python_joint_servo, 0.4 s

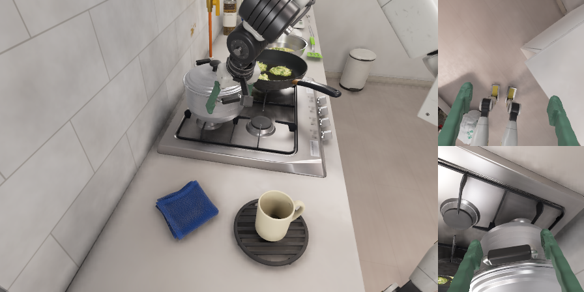R joints 20 133 -7 107 -72 13 36, 410 -716 1027, -10 -42 -90, 97 -23 0, 98. L joints 163 -2 -111 94 -64 38 -173, 513 -18 1036, 0 0 -100, 0 -100 0, 124. Torso joints 347. Camera 791 -181 1456, -40 -62 -67, -84 55 0
right.servo_j([0.358, 2.317, -0.121, 1.866, -1.257, 0.223, 0.632])
right.gripper.move(0.098)
left.servo_j([2.846, -0.037, -1.942, 1.641, -1.119, 0.659, -3.011])
left.gripper.move(0.124)
torso.move(0.347)

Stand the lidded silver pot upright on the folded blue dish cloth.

right.servo_j([0.352, 2.303, -0.130, 1.866, -1.247, 0.204, 0.633])
